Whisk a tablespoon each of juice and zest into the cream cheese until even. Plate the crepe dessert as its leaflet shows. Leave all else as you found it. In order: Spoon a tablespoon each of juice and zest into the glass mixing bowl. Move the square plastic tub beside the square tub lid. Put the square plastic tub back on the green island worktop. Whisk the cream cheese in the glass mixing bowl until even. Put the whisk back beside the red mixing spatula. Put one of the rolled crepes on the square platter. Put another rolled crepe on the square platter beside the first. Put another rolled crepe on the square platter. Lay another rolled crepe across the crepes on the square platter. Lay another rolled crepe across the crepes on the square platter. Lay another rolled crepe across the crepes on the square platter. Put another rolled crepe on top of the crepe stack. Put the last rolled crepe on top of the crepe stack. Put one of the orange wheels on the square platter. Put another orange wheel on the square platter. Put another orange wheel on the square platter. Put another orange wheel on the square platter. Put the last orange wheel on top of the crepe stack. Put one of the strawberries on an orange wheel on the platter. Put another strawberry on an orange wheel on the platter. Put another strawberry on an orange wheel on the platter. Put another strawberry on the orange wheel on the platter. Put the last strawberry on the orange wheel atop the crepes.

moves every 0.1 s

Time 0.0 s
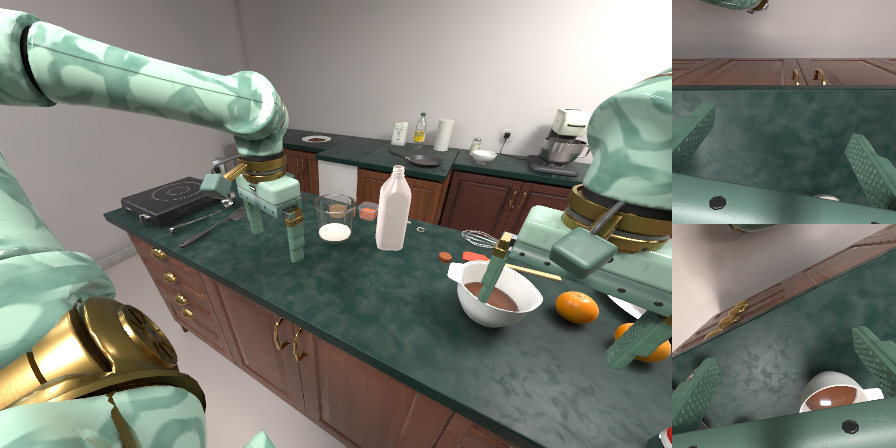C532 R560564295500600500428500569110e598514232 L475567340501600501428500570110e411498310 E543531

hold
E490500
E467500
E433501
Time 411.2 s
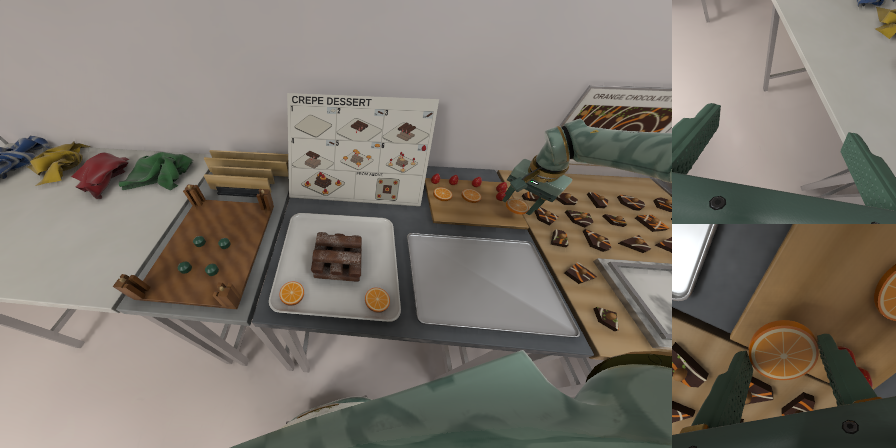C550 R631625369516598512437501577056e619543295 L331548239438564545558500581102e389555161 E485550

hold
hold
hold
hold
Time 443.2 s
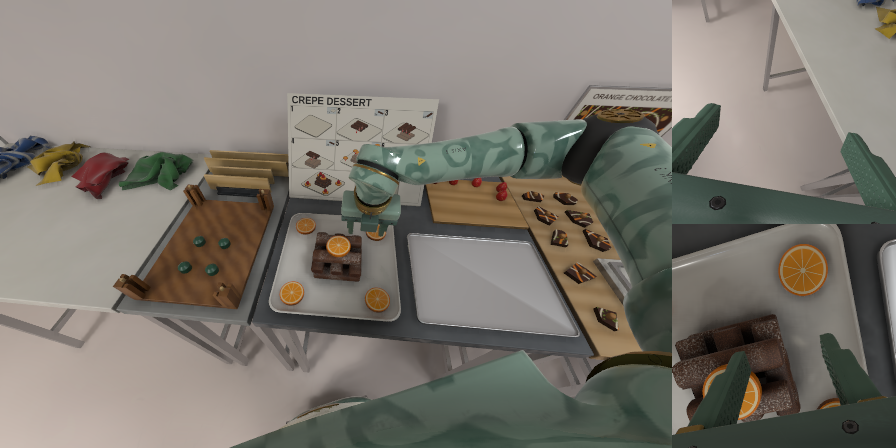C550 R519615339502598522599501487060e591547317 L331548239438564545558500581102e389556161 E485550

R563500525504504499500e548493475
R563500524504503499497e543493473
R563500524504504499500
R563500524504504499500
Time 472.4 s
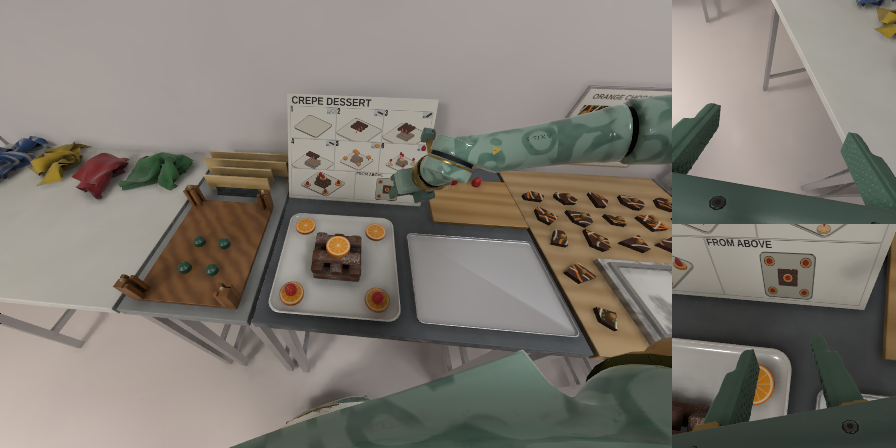C550 R546608367488583554597500522045e610533304 L331548239438564545558500581102e388556161 E485550

R550497540501493500500e519508483
R551497540500493500500
R551498540500493500500
R551503539501493500500
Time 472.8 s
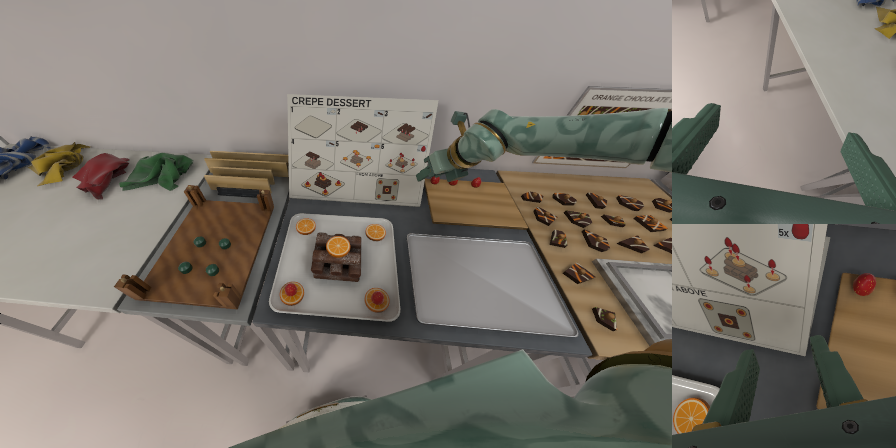C550 R565608381483583552595500530045e616536299 L331549239438564545558500581102e389556161 E485550

R549511539501494500500
R545518535501494500500
R536519528500495499500
R526516520500497499500
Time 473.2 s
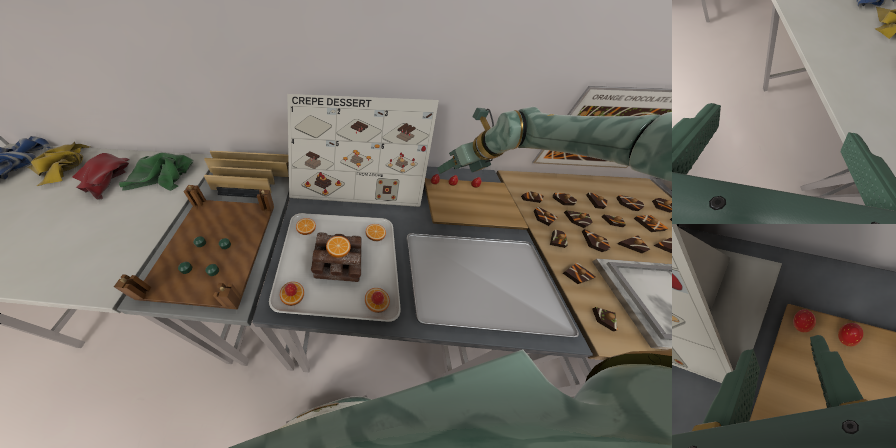C550 R586614398478583551592500539045e612542303 L331549239438564545558500581102e389556161 E485550

R512509511501498500500
hold
hold
hold
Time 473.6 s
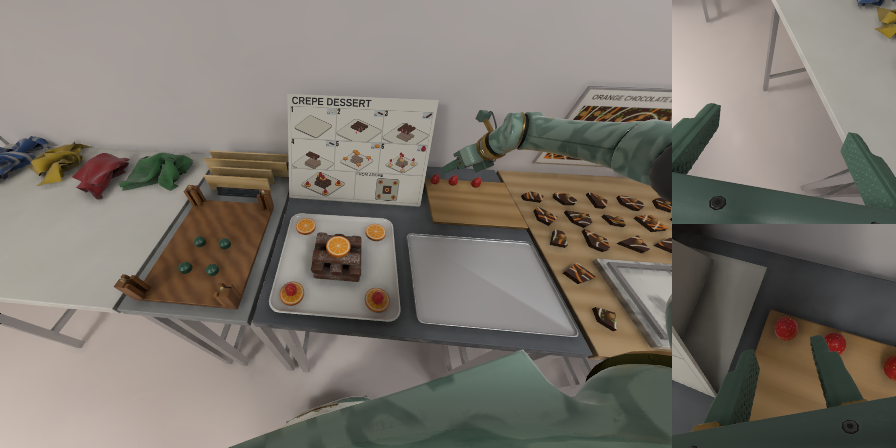C550 R590616401477583551591500541045e610545304 L331549239438564545558500581102e389556161 E485550

hold
hold
hold
hold
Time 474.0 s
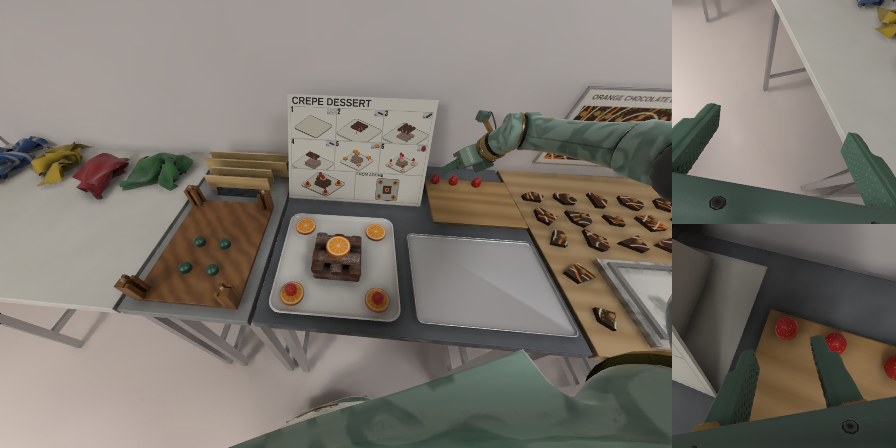C550 R590616400477583551591500541045e610545304 L331549239438564545558500581102e389556161 E485550

hold
hold
hold
hold
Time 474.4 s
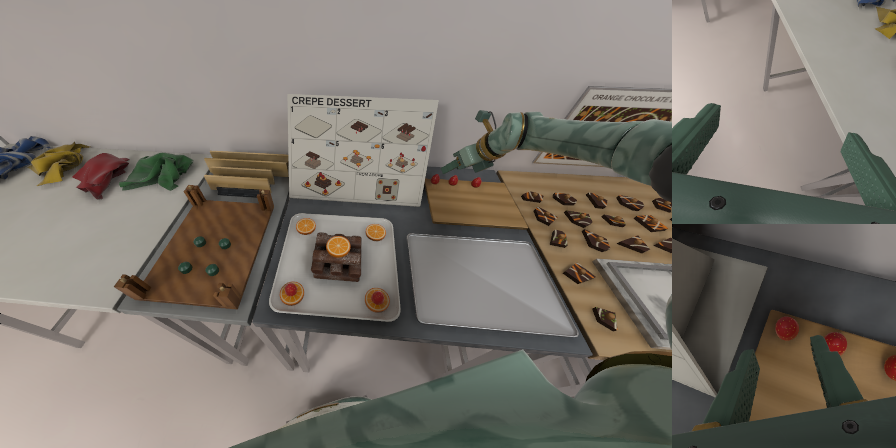C550 R590616400477583551591500541045e610545304 L331549239438564545558500581102e389556161 E485550

hold
hold
hold
hold
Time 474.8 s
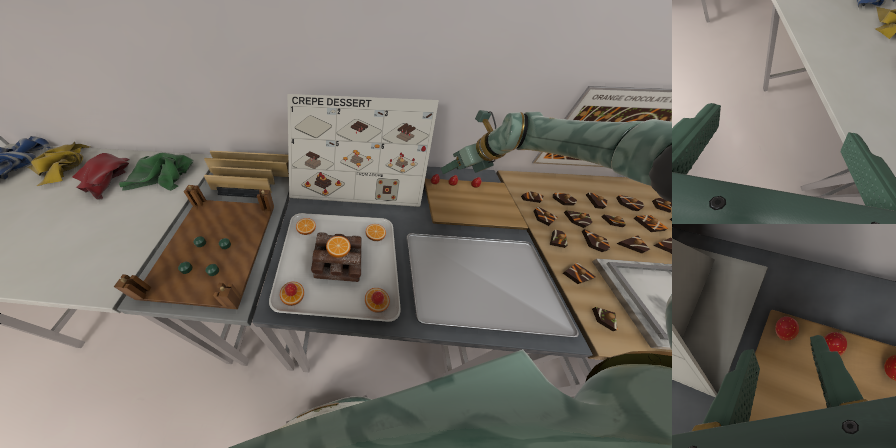C550 R590616400477583551591500541045e610545304 L331549239438564545558500581102e389556161 E485550

hold
hold
hold
R497507507
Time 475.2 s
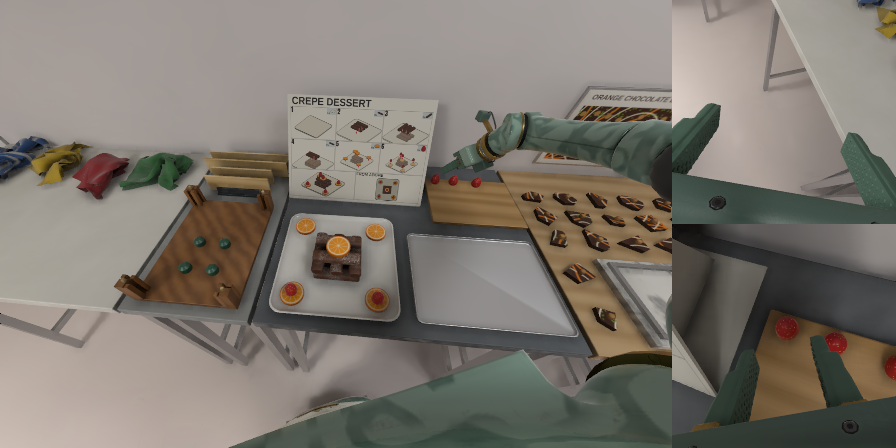C550 R590616400477583551591500541045e610545304 L331549239438564545558500581102e389556161 E485550

R494516514499500499500
R491525520499499499500
R490528522
R493528514
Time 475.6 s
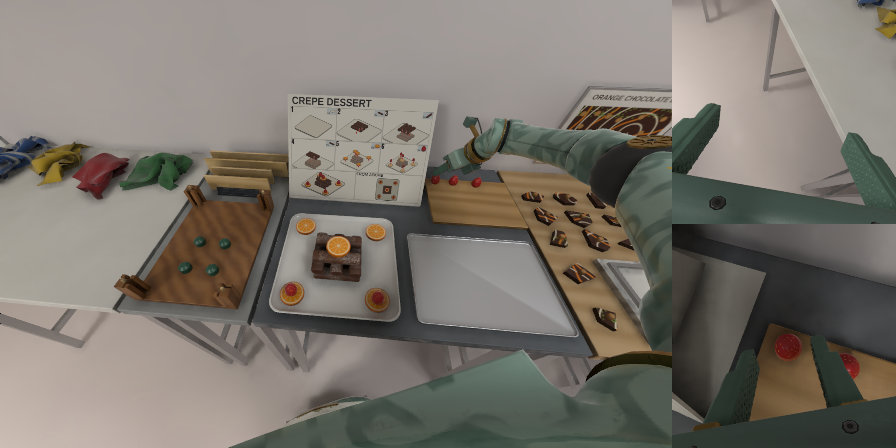C550 R586625408477583550591500542045e598554312 L331549239438564545558500581102e389556160 E485550

R497525506
R501520501
R501515500e492511502
R500508500e498505501
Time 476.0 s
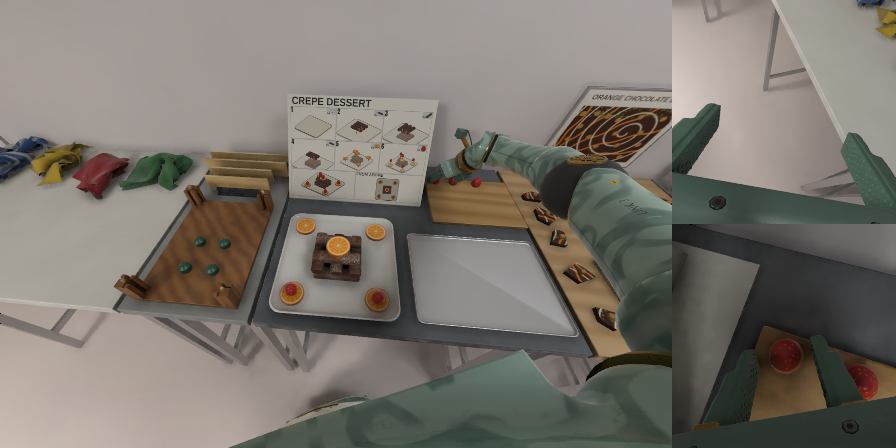C550 R586634409477583550591500541045e590561314 L331548239438564545558500581102e389556161 E485550

Re500502500
hold
R501500499500500500497
R500500500500500500496
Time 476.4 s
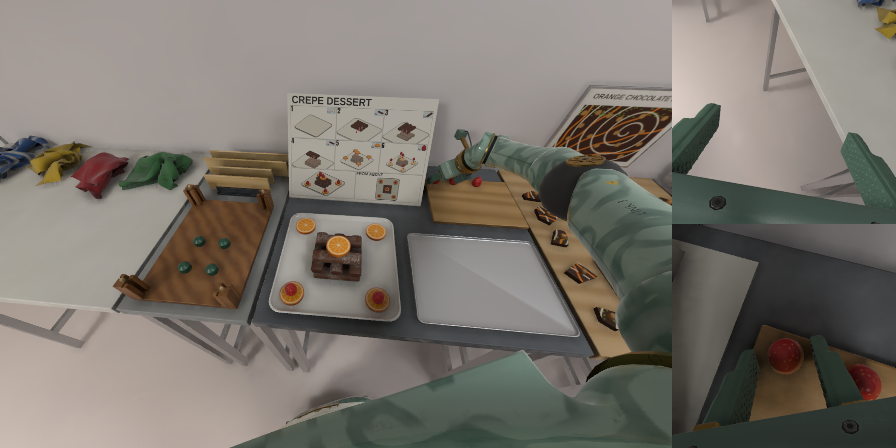C550 R586634409477583550591500541045e590561314 L331548239438564545558500581102e388555161 E485550

hold
R500499500500500500497
hold
R501500499501500500497
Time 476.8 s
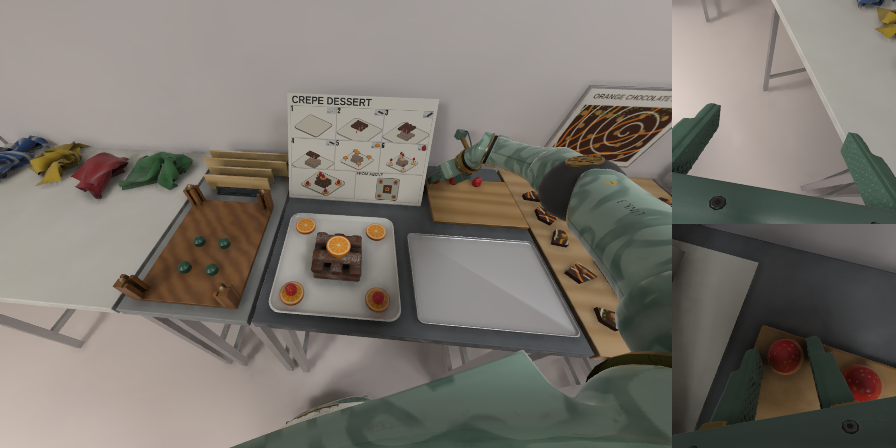C550 R586634409477583550591500541038e590561314 L331548239438564545558500581102e389555161 E485550

R500500500
R500500500500500500497
hold
R500499500500500500497
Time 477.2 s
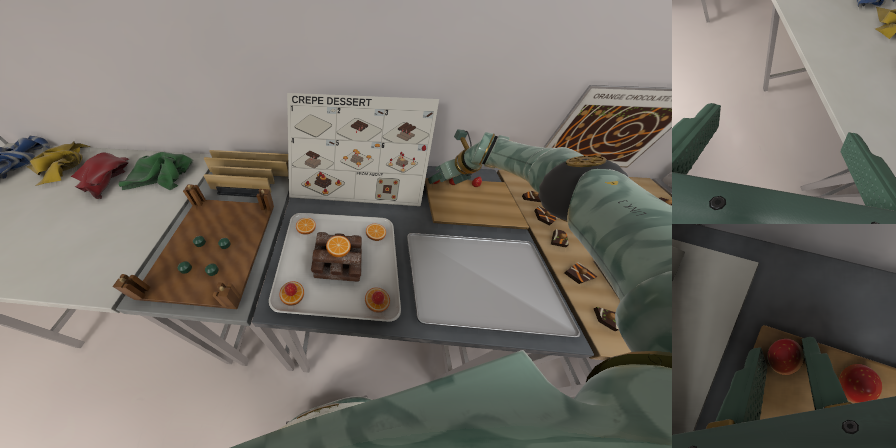C550 R586634409477583551591500541032e590561314 L331548239438564545558500581102e389555161 E485550

hold
hold
R500498500
R500490500500500500497
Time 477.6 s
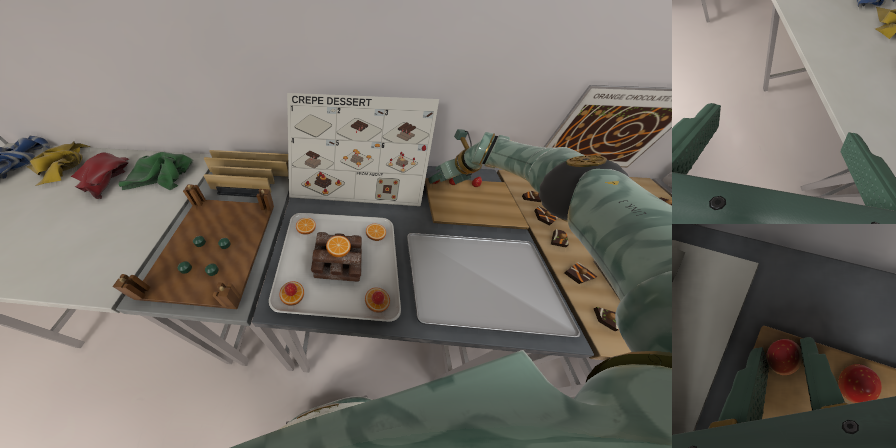C550 R586634409477583551591500541029e590561314 L331548239438564545558500581102e389555161 E485550

R500481499500500500496
R500476499
R500478499
R500486499
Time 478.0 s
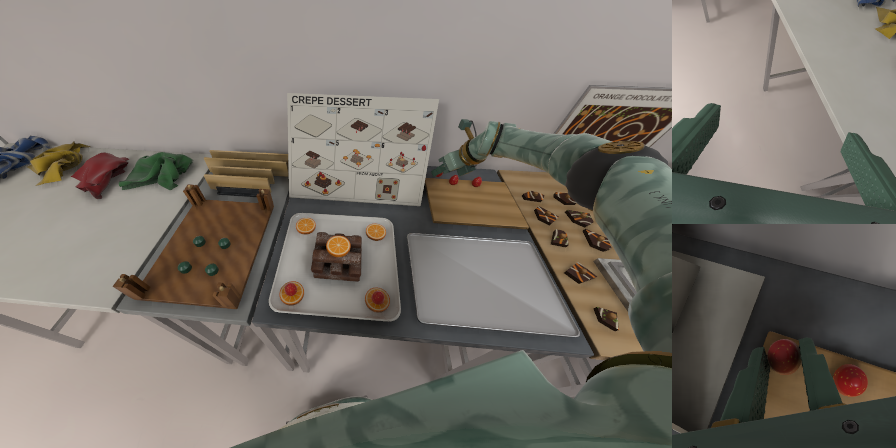C550 R586625409477583551591500541027e596554313 L331548239438564545558500581102e388555161 E485550

R500495499500500500496
R500499500500500500509
hold
hold
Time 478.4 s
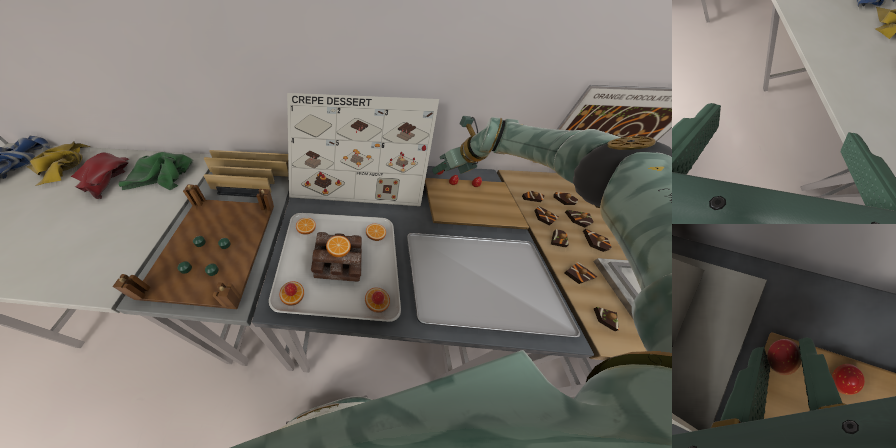C550 R586624409477583551591500541027e597553313 L331548239438564545558500581102e388555161 E485550

hold
R500499500500500500509
hold
hold
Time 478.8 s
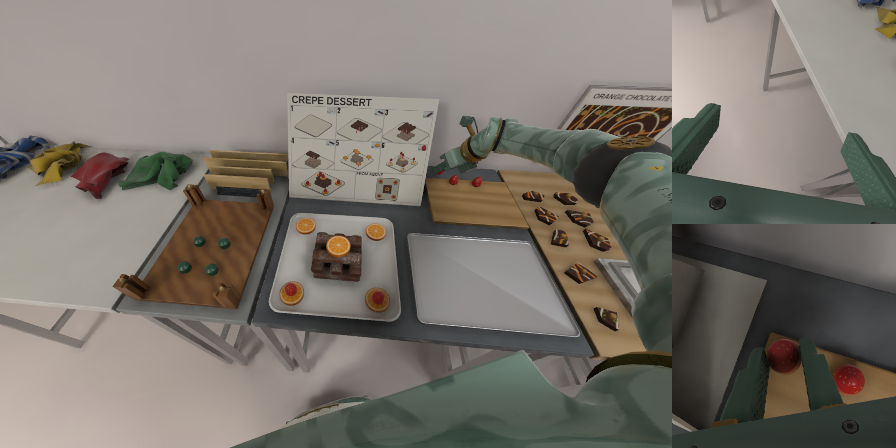C550 R586624409477583551591500541027e597553313 L331548239438564545558500581102e388555161 E485550

hold
hold
hold
hold
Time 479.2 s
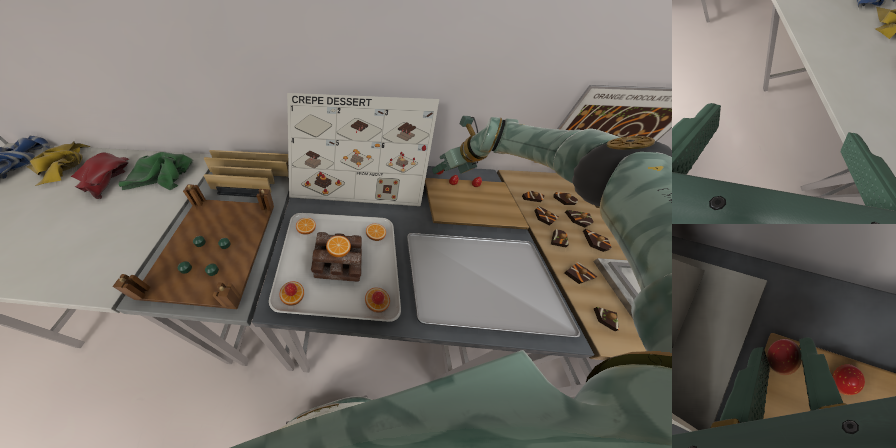C550 R586624409477583551591500541027e597553313 L331548239438564545558500581102e388555161 E485550

hold
hold
hold
hold
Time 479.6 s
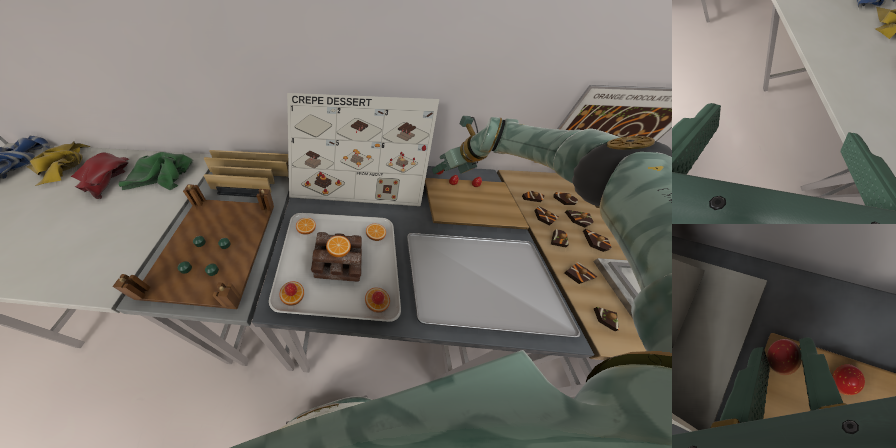C550 R586624409477583551591500541027e597553313 L331548239438564545558500581102e389555161 E485550

hold
hold
hold
hold
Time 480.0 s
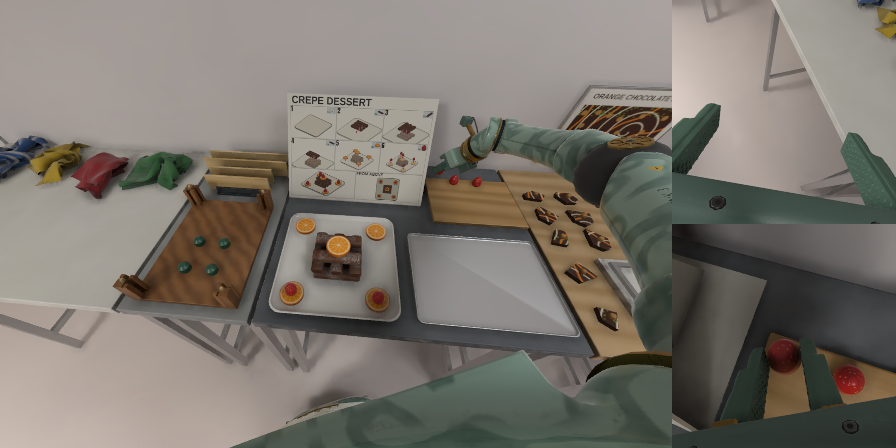C550 R586624409477583551591500541027e597553313 L331548239438564545558500581102e389555161 E485550

hold
hold
hold
hold
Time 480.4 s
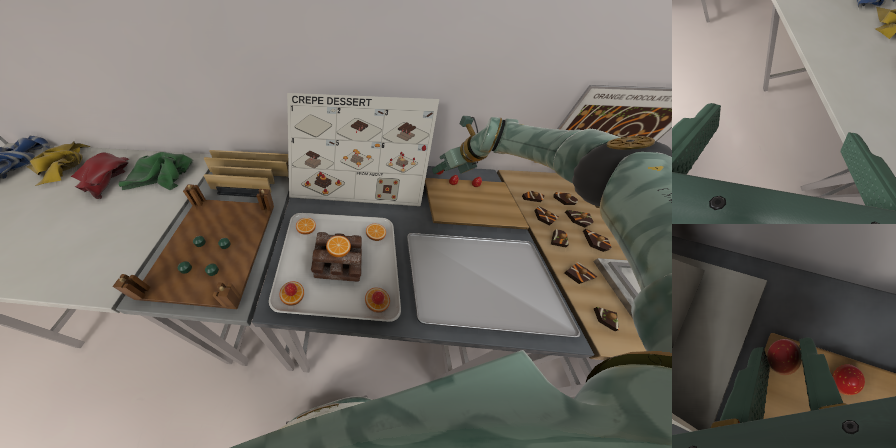C550 R586624409477583551591500541027e597553313 L331548239438564545558500581102e389555161 E485550

hold
R504497487
R507493472
R510488455500501500500
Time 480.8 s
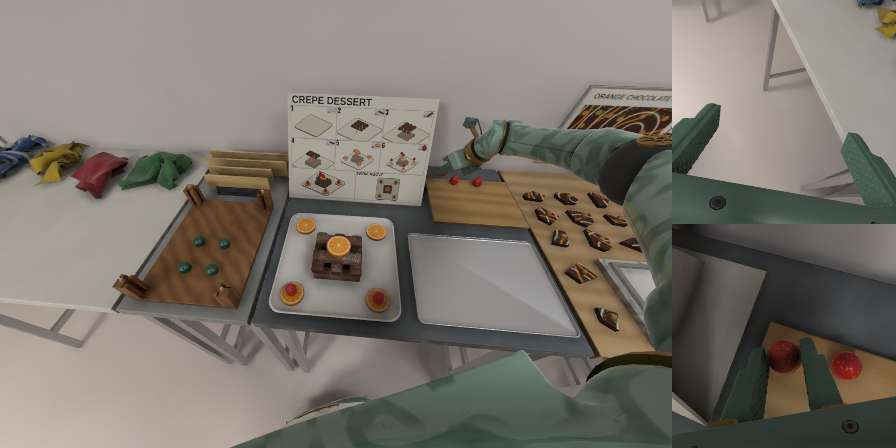C550 R587623404478583551591499541027e605550308 L331548239438564545558500581102e389555160 E485550

R503487446499502501500
R478492453499505501500
R452497468499507501500
R438500480499508500500e491495509
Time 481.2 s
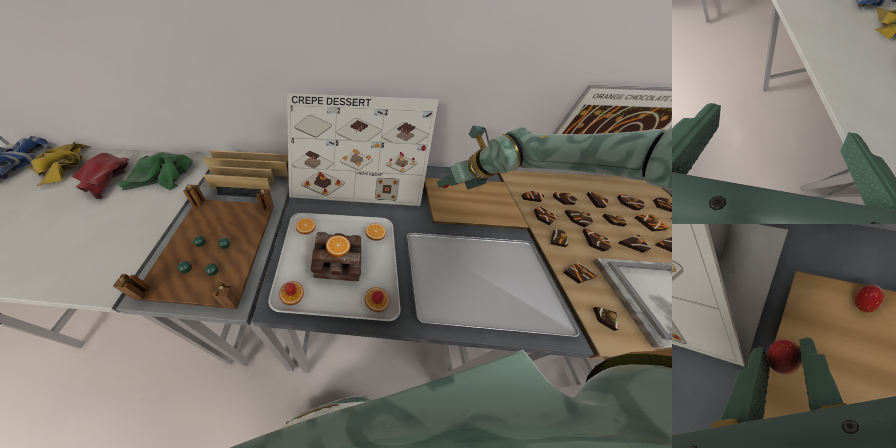C550 R579619387481583552594500535027e616541299 L331548239438564545558500581102e388556161 E485550

R436501483500509500500
R436500482500509500500
R437499483500509500500
R437500483500508500500e466500526
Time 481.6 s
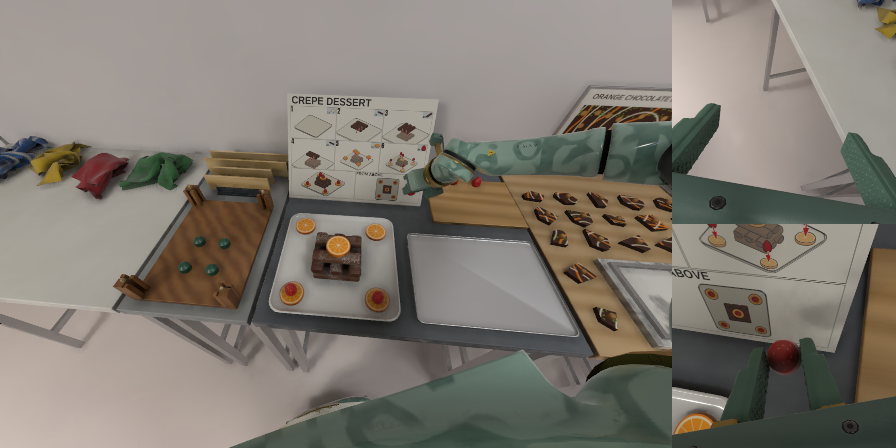C550 R552620380487583554597500523027e608542307 L331548239438564545558500581102e388556161 E485550

R437500484500508500500e458500528
R437500483500508500500e454500526
R437500483500509500500e447499525
R438500483500509500500e442499522
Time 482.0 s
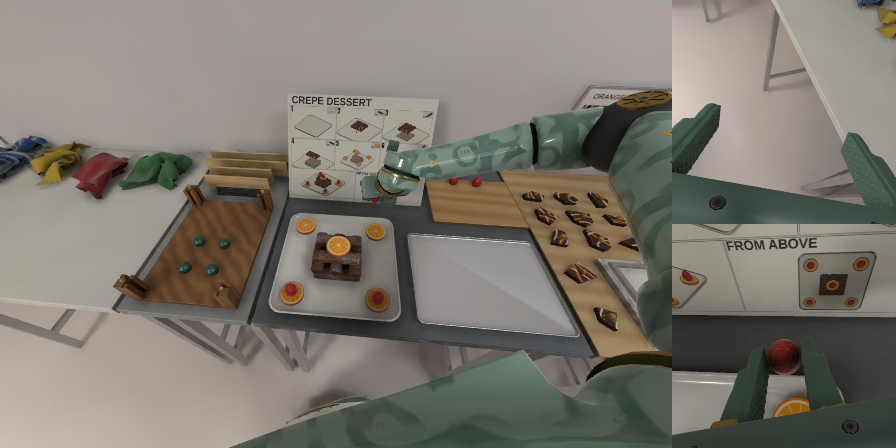C550 R526620373494583555599500511027e589541318 L331548239438564545558500581102e388555161 E485550

R437501483500508500500e438501518
R436501483501508500500
R438503483501508500500
R439508483500508500500
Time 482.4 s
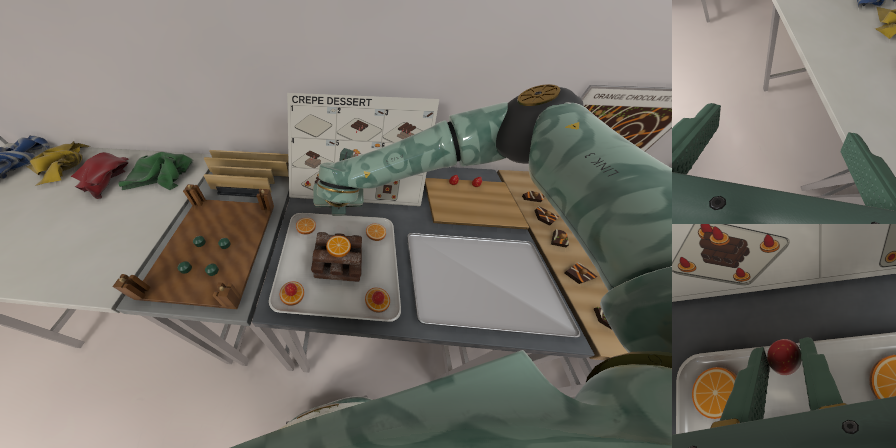C550 R499620366501583556600500499027e563543324 L331548239438564544558500581102e389555161 E485550

R443514484500508500500
R456521486
R473524491500502500500
R489522496
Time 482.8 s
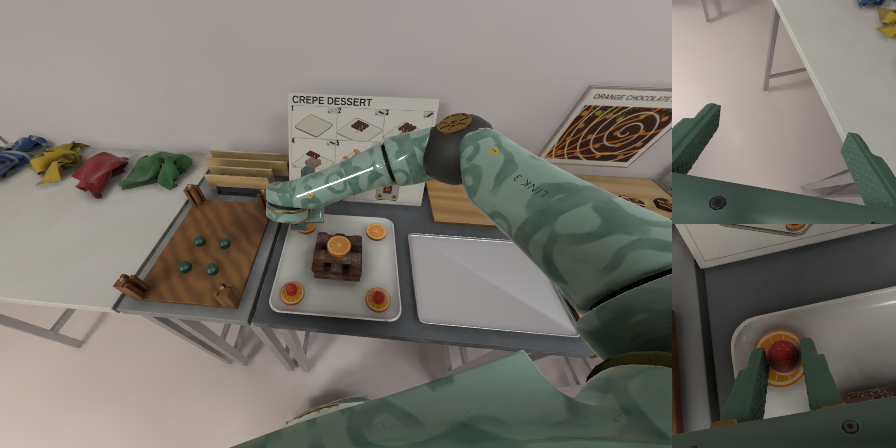C550 R481629361506583555600499491027e543551322 L331548239438564544558500581102e389555161 E485550

R497516499
R500509500501500501500
R501503499501500500510
R501500500500500500500
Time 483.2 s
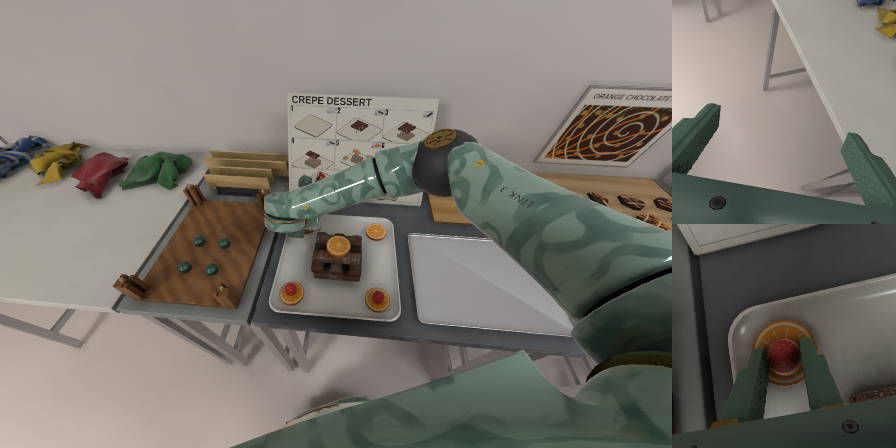C550 R480633360506583556600500490033e541554321 L331548239438564545558500581102e389555161 E485550

hold
hold
hold
hold
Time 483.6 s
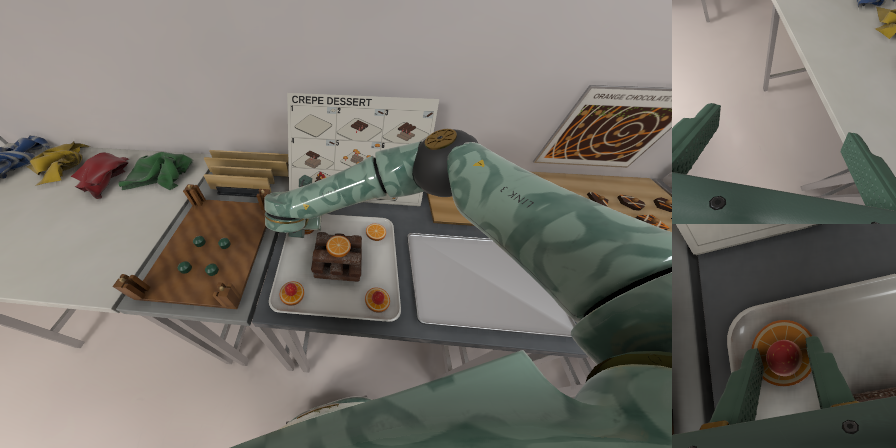C550 R480633361506583555600500490037e541554321 L331548239438564545558500581102e389555161 E485550

hold
hold
hold
hold
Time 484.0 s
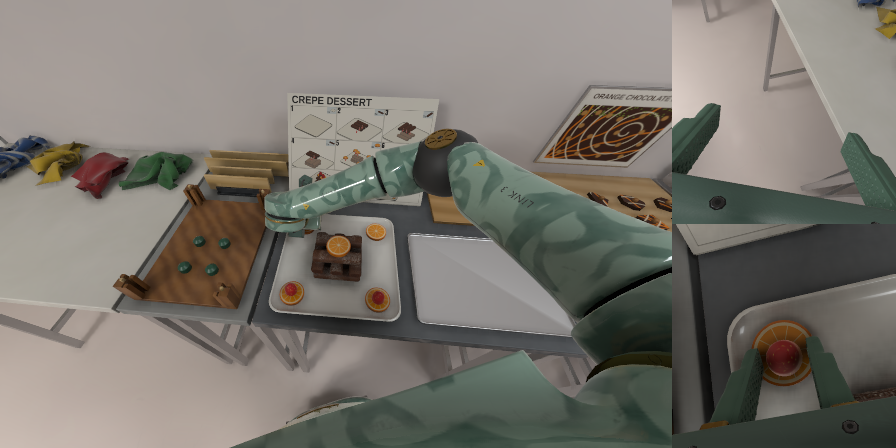C550 R480633361506583555600500490037e541554321 L331548239438564545558500581102e389555161 E485550

R500499499
hold
hold
hold
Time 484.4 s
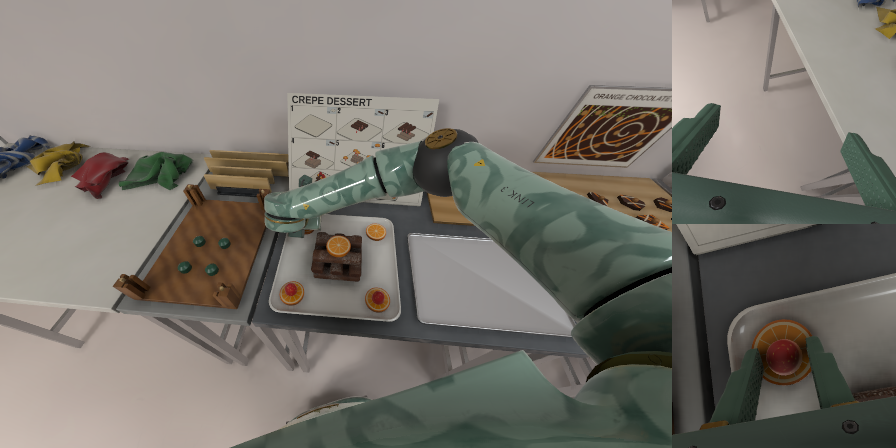C550 R480633360506583555600500490037e541554321 L331548239438564545558500581102e389555161 E485550

hold
hold
hold
R500486500
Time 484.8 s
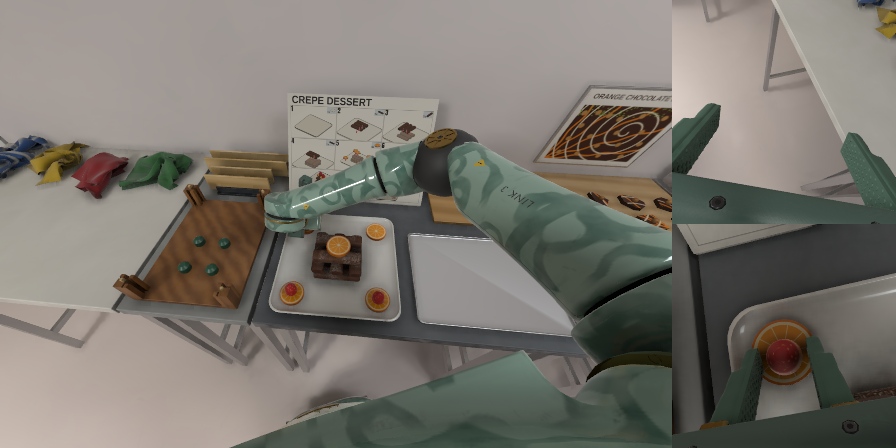C550 R480633360506583555600500490037e541554321 L331548239438564545558500581102e389555161 E485550

R503473501
R516468503
R532472506
R549480511
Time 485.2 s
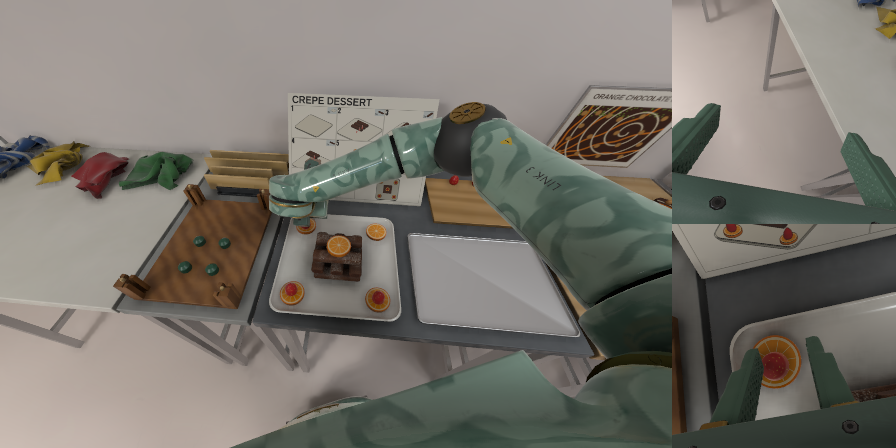C550 R486622362505583556600500491037e549545323 L331548239438564545558500581102e389555161 E485550

R561489513500500500503e556483504
R566493514
R567493514
R566493513
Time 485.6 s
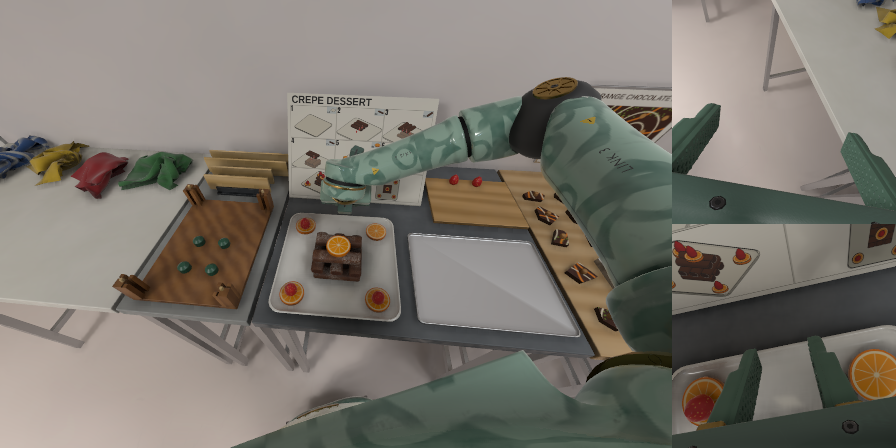C550 R512617367505583556600500491040e573540323 L331548239438564545558500581102e389555161 E485550

R567493514
R566494514e553493481
R566494514500501500503e551494477
R566493513e548496474
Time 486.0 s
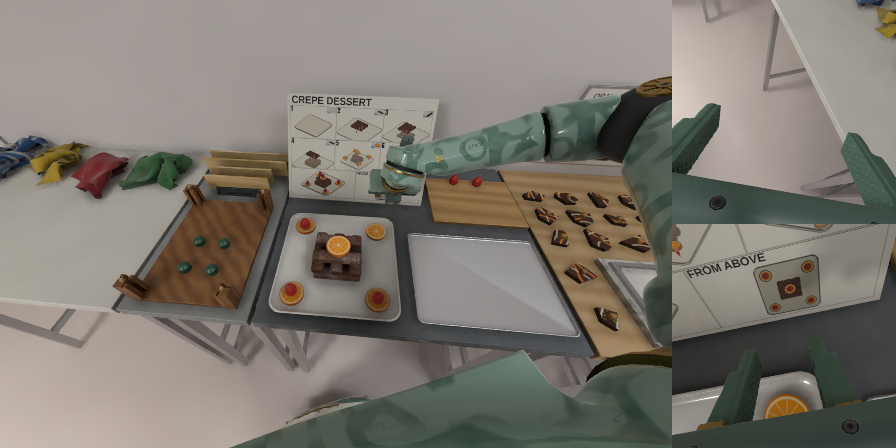C550 R540615373505583556600500491043e596537314 L331548239438564545558500581102e389555161 E485550

R566493514e544498472
R566494516500500500500e537500473
R564496519
R563499524
